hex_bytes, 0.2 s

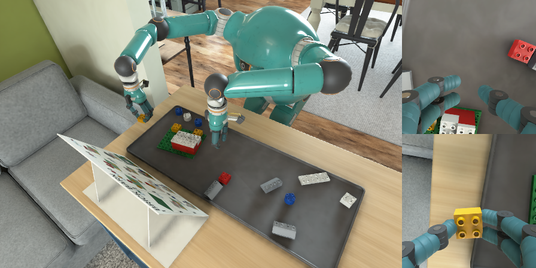R -301 701 786, 0 100 -1, 90 0 -44, 25, tips 0 -22 145, 12 20 146, -12 21 145. L 7 675 605, 0 100 1, -30 1 -95, 20, tips 0 19 145, 12 -18 147, -12 -18 147. Base. Camera 775, -6 72 69, 100 8 0

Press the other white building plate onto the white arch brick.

800800800800800800EB5800800800800800800800800800AD18278097F17FD725D61800800800800800800800800800800800800
